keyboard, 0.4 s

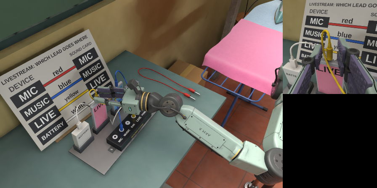R -132 623 614, -95 13 28, 28 1 96, 28. Base. Camera 810, 1 71 71, 100 -1 0

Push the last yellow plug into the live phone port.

> a4 f1 w3 i2 q6 j6 x2
